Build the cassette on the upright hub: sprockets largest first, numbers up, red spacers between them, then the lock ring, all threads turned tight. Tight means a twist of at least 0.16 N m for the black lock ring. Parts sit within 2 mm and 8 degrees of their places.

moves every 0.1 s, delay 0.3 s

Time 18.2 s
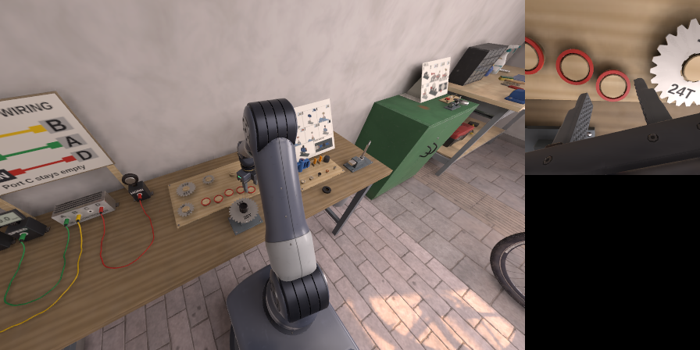C546 R485664388500600501567499574053e503546329

hold
R500500499
R500499499500500500485
hold
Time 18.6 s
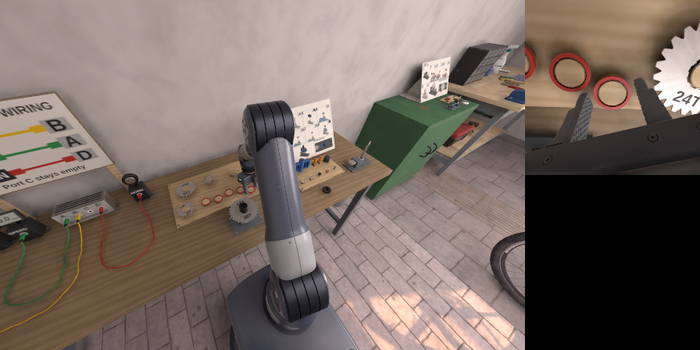C546 R485668388500600501567499574053e502549332

hold
hold
hold
R501495499500500500492
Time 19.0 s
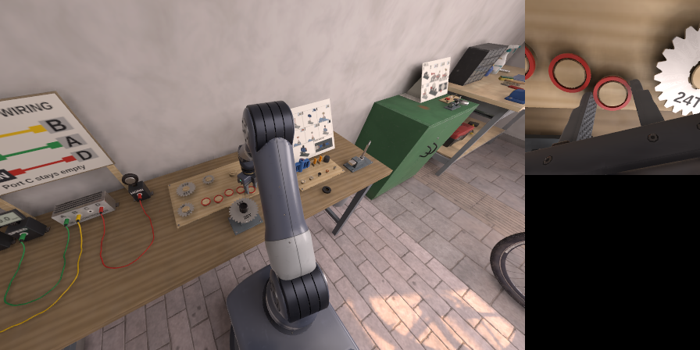C546 R485669388500600501567499574043e502549332

R501488498
R500479494
R499472488
R498467477
R497464466
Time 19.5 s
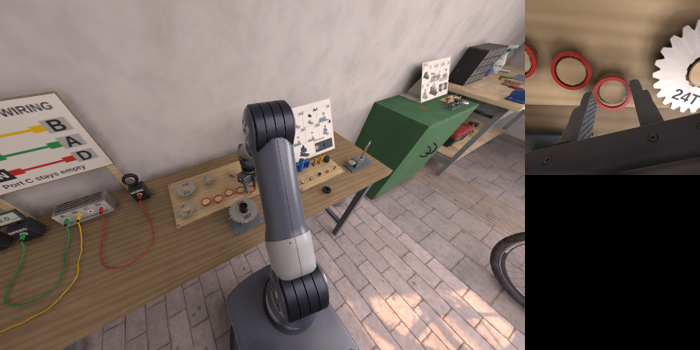C546 R485666388501600501567499574042e503548331

R496465459
R496469457
R495473454
R495478453
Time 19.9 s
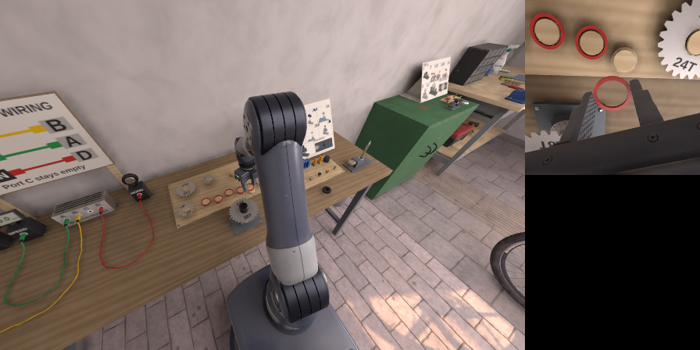C546 R484653378500600501567499574042e505538318

R496487456
R497497464
R498505477
R500509490
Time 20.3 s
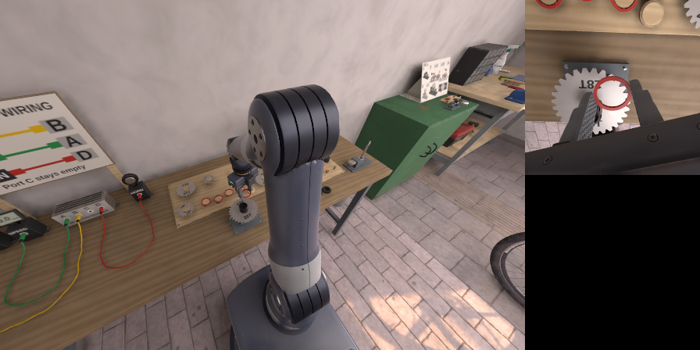C546 R481641359500600501567499574042e509530298

R500507497
hold
hold
R501500500
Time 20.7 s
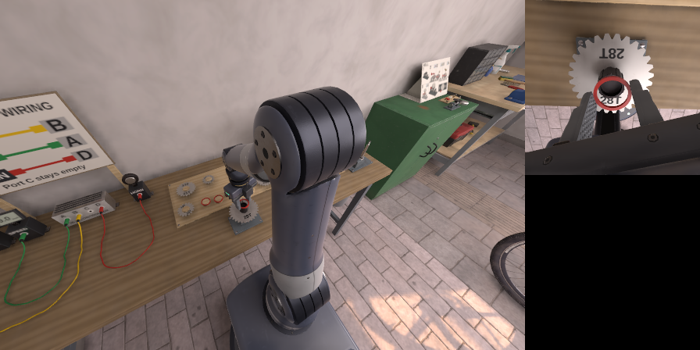C546 R481642348500600501567499574042e511528292

hold
R499503501502500498500
R498505501504500496500
R498505500
R500502500
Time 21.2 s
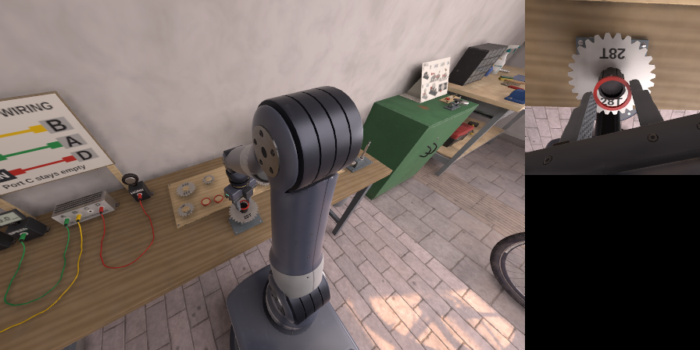C546 R480643348501600501567499574042e511528292

R501501501
R502501502
R503500500
R503500499
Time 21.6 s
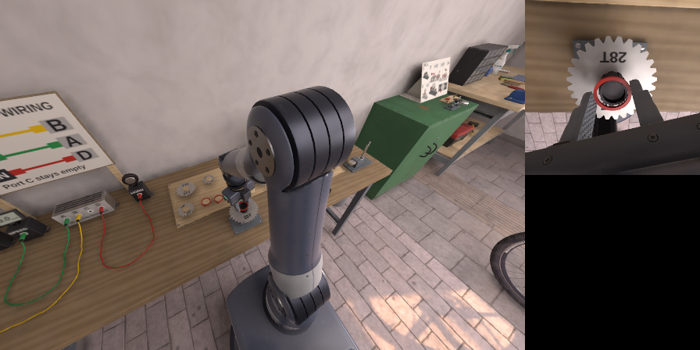C546 R480645348504600504567494574042e509529293

R501501499499500501500
R500503499498500502500
R500506500498500502500
R500508500497500502500
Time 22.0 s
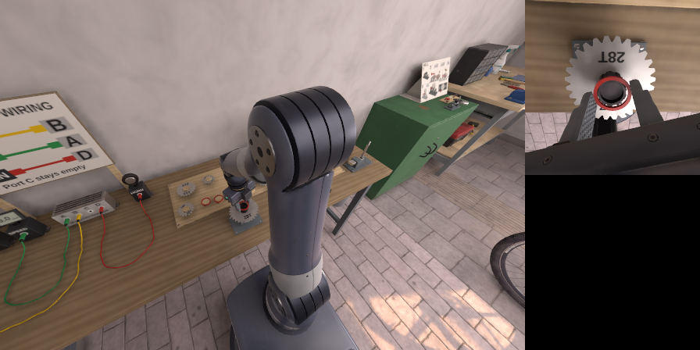C546 R480645349503600504567495574042e510529293

R500510500
R501511500
R500509499
R500506500
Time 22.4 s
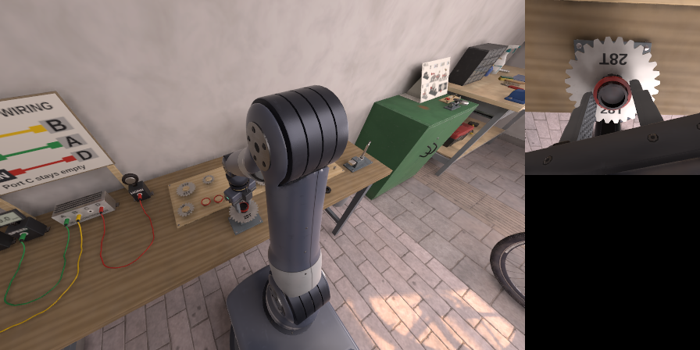C546 R480648349500600500567500574042e509529295

R500503500
hold
hold
R501500500500500500510
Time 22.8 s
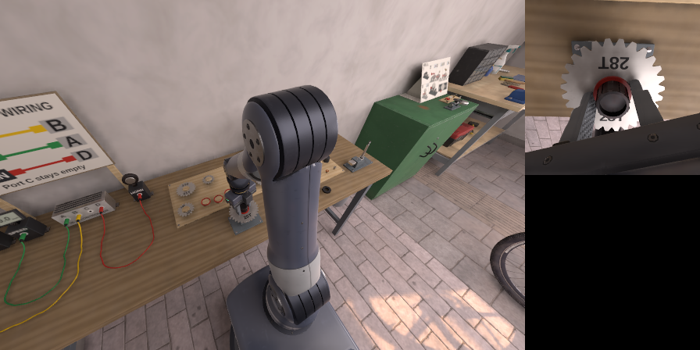C546 R480651349501600500567500574042e507530298

R501500500500500500508
hold
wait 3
R500499499
R500494499
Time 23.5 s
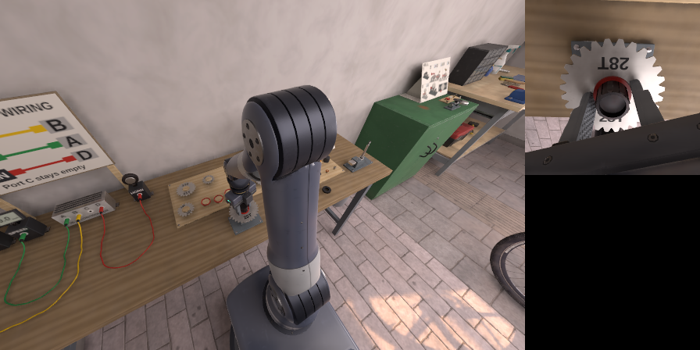C546 R480651349501600500567499574048e507530299

R500488500
R501479501
R502471503500501500540
R504462508500502500540
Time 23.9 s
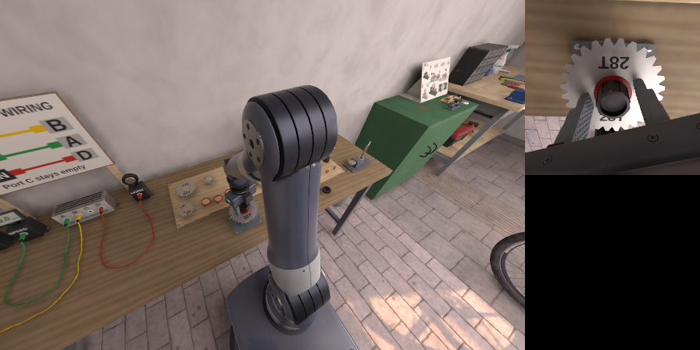C546 R480651348501600500568500574050e507530298

R506455515500502500540
R510459525500502500540
R514467534500502500540
R517480542500502500532
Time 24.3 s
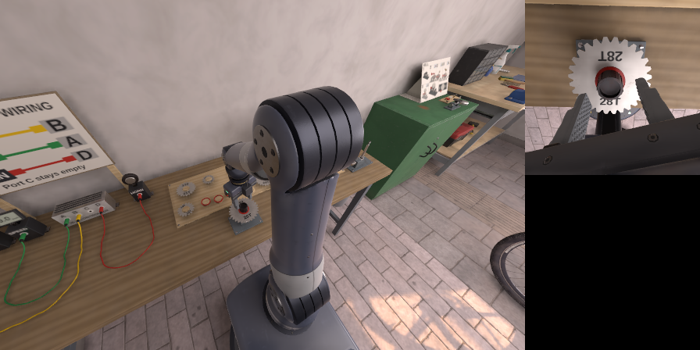C546 R481638350501600500569499573060e512528291

R518493546
R518505547500501500500
R518513546500502500500
R518521545
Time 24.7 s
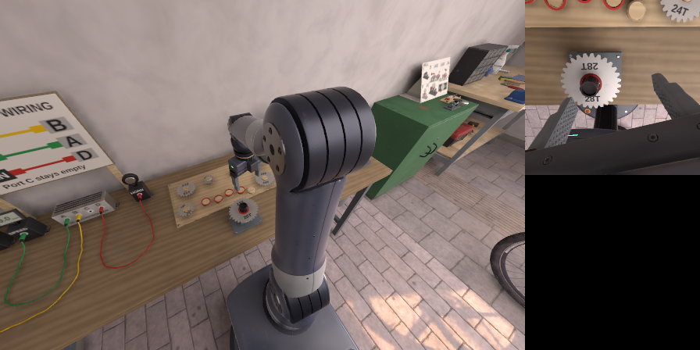C546 R486624364500600500571500571096e513528293

R517527542501502500500
R515531537501502501500
R513535533501502501500
R511540529501502500500
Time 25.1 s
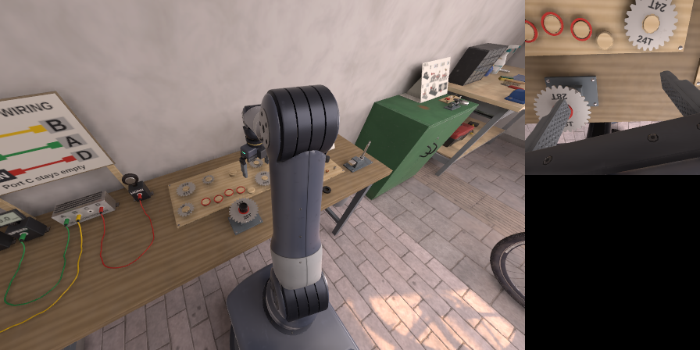C546 R494629384500600500572500569110e512534310

R510544525
R507542517501501500500
R504537510501502500500
R502527505
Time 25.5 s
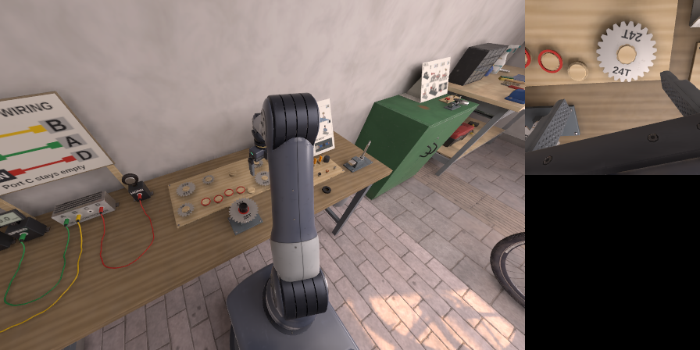C546 R499644399499600500574501567110e512543327

R501518501
R501508499
hold
hold
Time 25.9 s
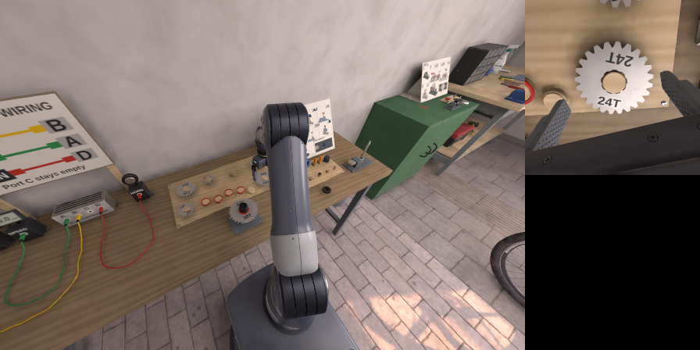C546 R501660405499600500575500566110e511552337

R500499499
R500500499
R500506500500499500500
R501511500
R501510500500499500500
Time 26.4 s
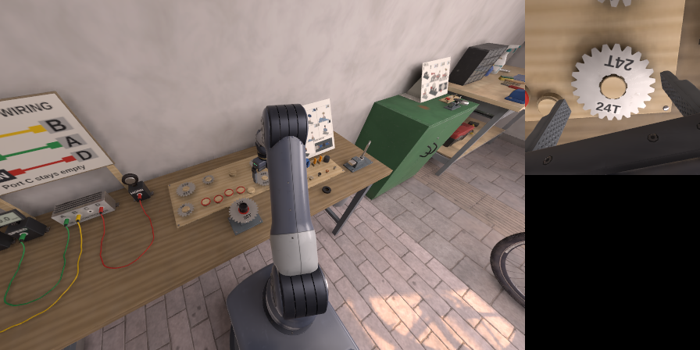C546 R502663405500600501576500566110e511553338

R501506500
R500503500
R500501499
hold
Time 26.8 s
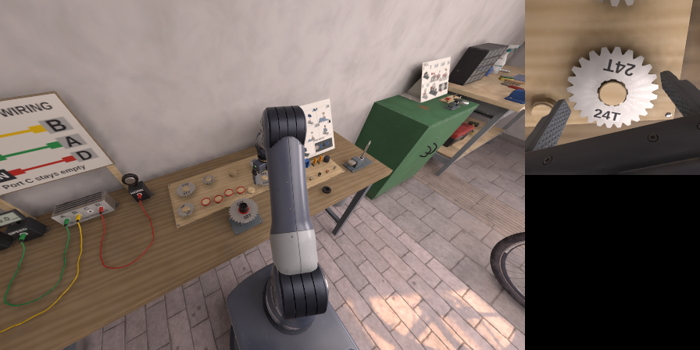C546 R502667405500600501575500567110e511554340

R501499499500500500482
hold
hold
hold
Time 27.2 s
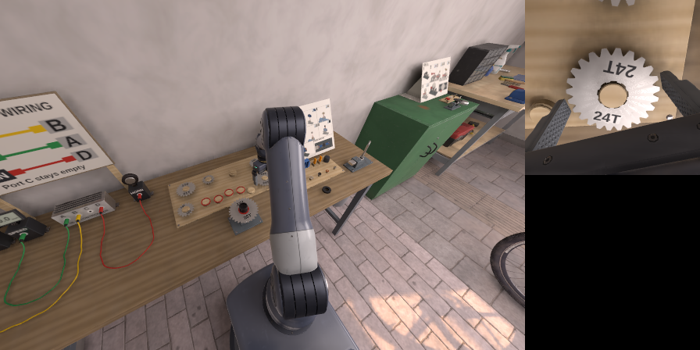C546 R502667405500600501575500567110e511555340

R500498499
R500494499
R500488498500500500490
R498481494500498500500
R496476487501497500500
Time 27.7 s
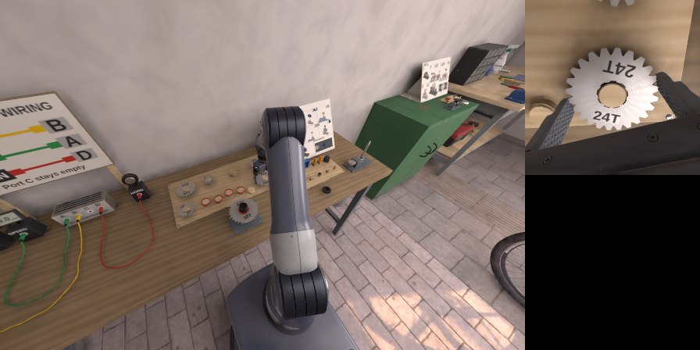C546 R502667405500600500575500567100e511555340

R491472475500496500500
R487471465500495500500
R485474460500494500500
R485477459500494500500
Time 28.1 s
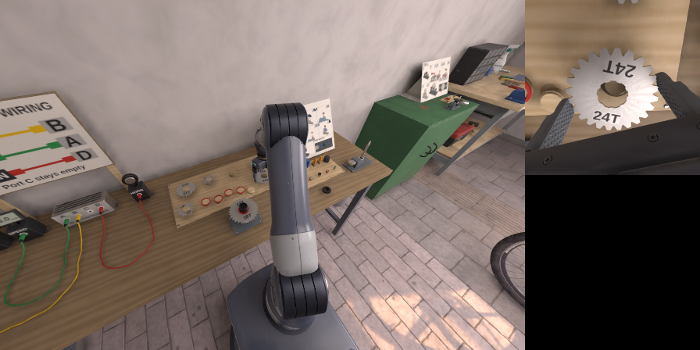C546 R501660403500600501573500568100e511550336

R485479457499494500500
R484481456499494500500
R484484456499494500500
R484486456500494500500
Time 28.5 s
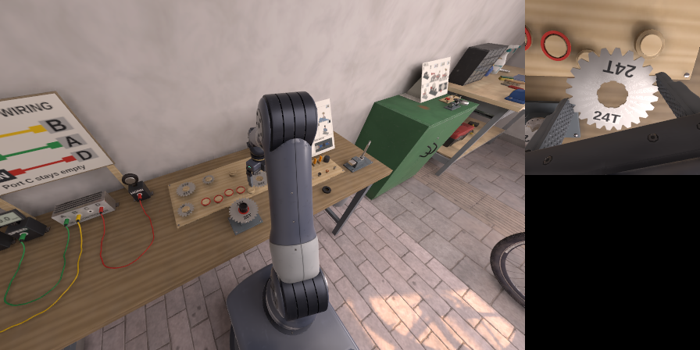C546 R495649387500600502567499574100e510539320

R483489455500495500500
R483492455499495501500
R486498461499495501500
R489504469500496500500
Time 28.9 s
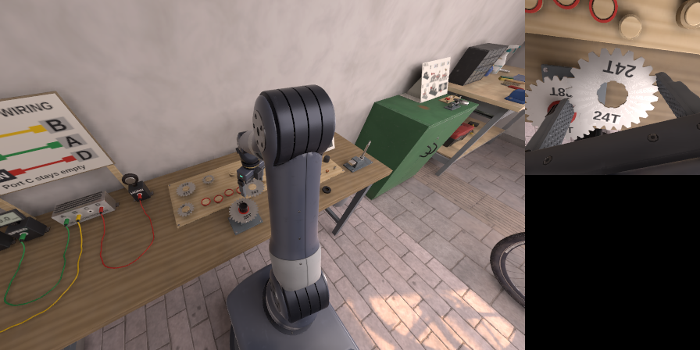C546 R487642368500600501560499580100e510532304

R493508480500497500500
R496509490499498500500
R499506497499499500500
hold
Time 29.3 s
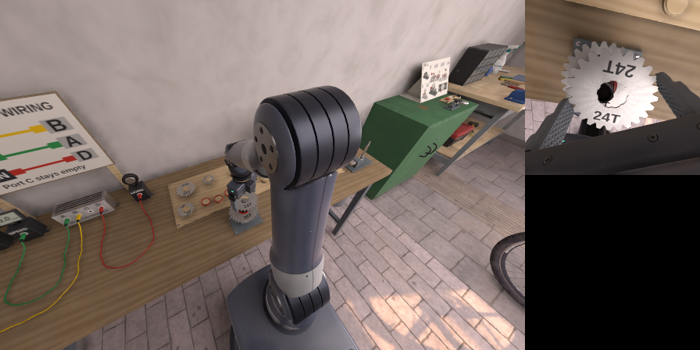C546 R481641351500600501554499584100e511528293

hold
hold
hold
hold
R501500501
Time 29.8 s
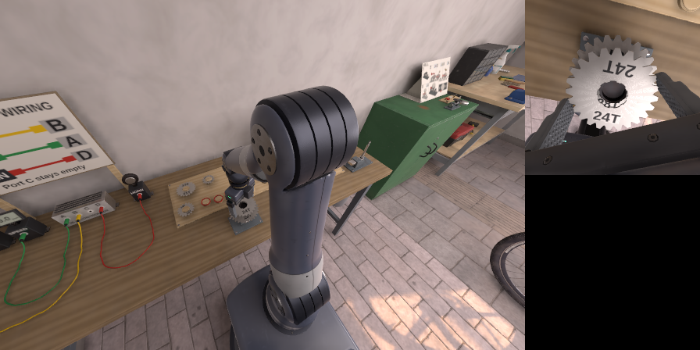C546 R480644348500600501552500585100e510528293

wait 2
R500499500
hold
R500500499501500500500
R500503499504500498500
R500504499504500498500
R500503499
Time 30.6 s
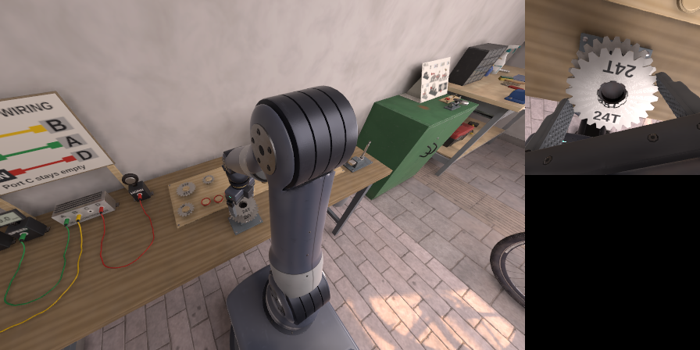C546 R480644349500600501552500585100e510529293

R501501501500500499500
R502500502
R503501501
R503501500
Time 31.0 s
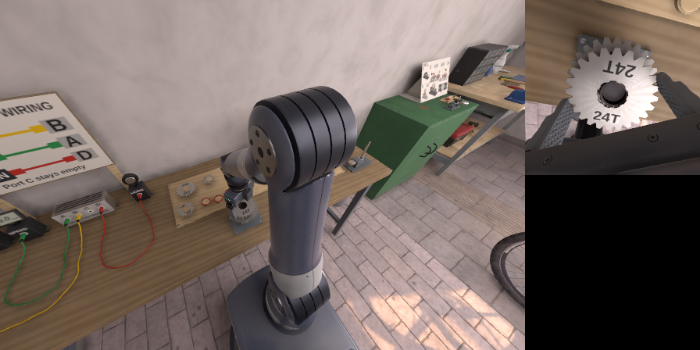C546 R480645348502600505553495585100e510528293

R502501500500500501500
R501502500499500501500
R500504500497500501500
R500506500497500502500
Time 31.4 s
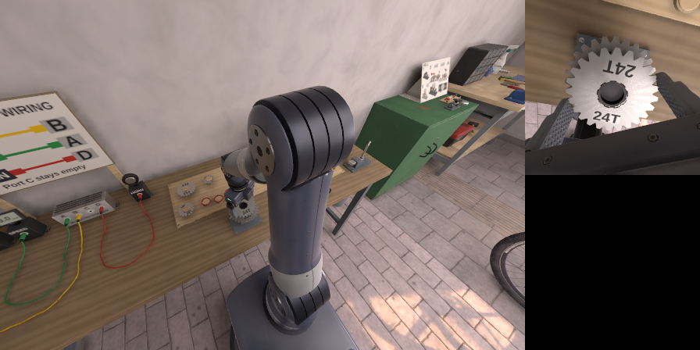C546 R480645349502600504552495585100e509529293

R500507500498500502500
R500508500
R500508500
R500507500
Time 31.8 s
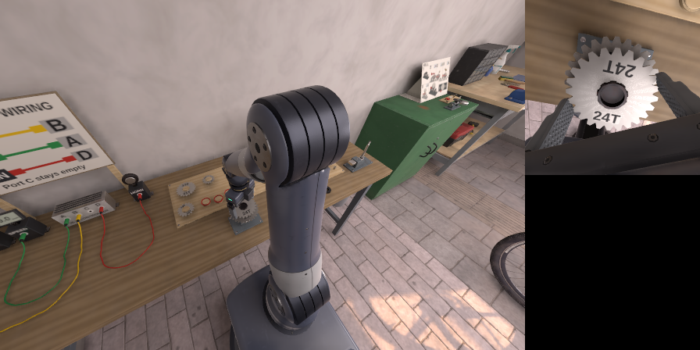C546 R480647348500600501553499585100e509529295

R500504500
hold
hold
R500500500500500500510
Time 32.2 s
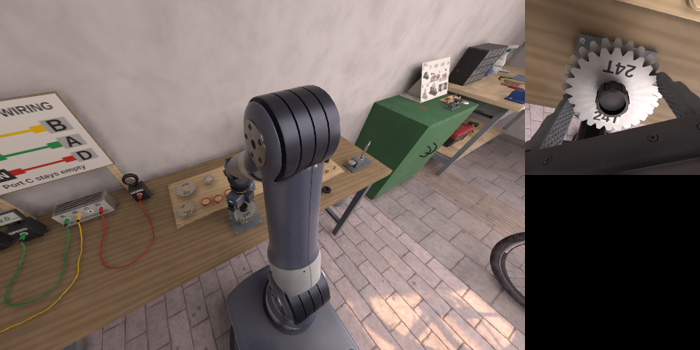C546 R480651348499600500553500585100e508530298

R500500500500500500509
hold
hold
R501499500
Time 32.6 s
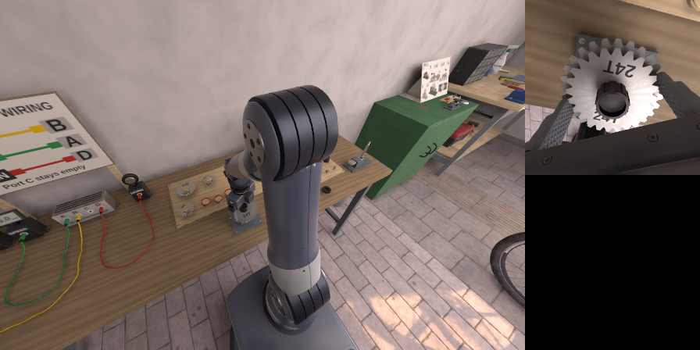C546 R480651349500600500552500585105e507530298

R501494500
R501488501
R499482507
R497479516500500500460
R494483532500500500460
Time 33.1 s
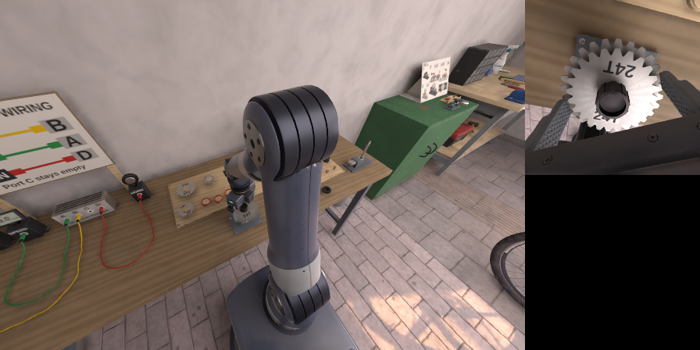C546 R480650349500600500552500585109e508530298

R492491546500501500460
R491502552500501500460
R491512552500500500465
R491523547
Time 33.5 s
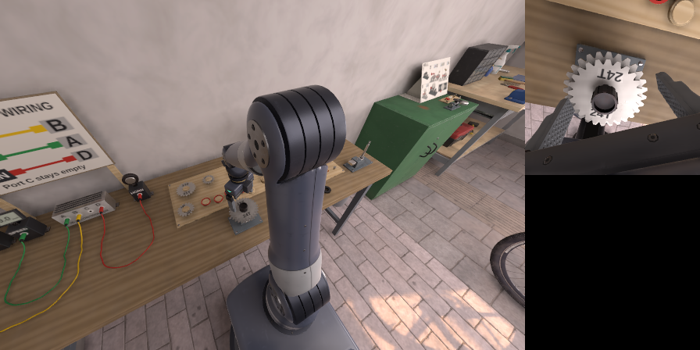C546 R478642356499600501552500585096e508530298

R492531541501501500500
R495535530
R497535518
R499528509
